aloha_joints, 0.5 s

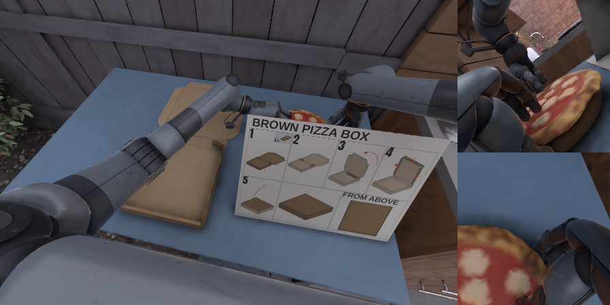R joints 83 53 -104 75 103 -62 98, 640 -239 839, -27 52 -81, 36 -73 -59, 41, tips 17 19 123, 26 79 125, 6 74 124, -13 40 67. L joints 45 15 -28 57 103 -61 -79, 626 -68 842, 4 -59 -81, -6 81 -59, 43, tips 17 -15 123, 26 -74 125, 6 -74 125, -13 -40 67. Torso joints 652. Base. Head 12 56. Camera 120 14 1394, 55 11 -83, 20 -98 0
[0.778, 0.255, -0.490, 1.003, 1.799, -1.070, -1.376, 0.44, 0.017, -0.015, 0.123, 0.026, -0.074, 0.125, 0.006, -0.074, 0.125, -0.013, -0.040, 0.067, 1.444, 0.919, -1.807, 1.311, 1.790, -1.074, 1.717, 0.43, 0.017, 0.019, 0.123, 0.026, 0.079, 0.125, 0.006, 0.074, 0.124, -0.013, 0.040, 0.067, 0.652, 0.000, 0.000, 0.000, 0.202, 0.980]

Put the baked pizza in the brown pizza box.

[0.780, 0.295, -0.522, 1.067, 1.822, -1.050, -1.326, 0.37, 0.017, -0.014, 0.123, 0.026, -0.065, 0.125, 0.006, -0.065, 0.125, -0.013, -0.040, 0.067, 1.492, 0.947, -1.820, 1.349, 1.814, -1.094, 1.724, 0.34, 0.017, 0.025, 0.124, 0.026, 0.079, 0.124, 0.006, 0.070, 0.125, -0.013, 0.040, 0.067, 0.652, 0.000, 0.000, 0.000, 0.202, 0.980]
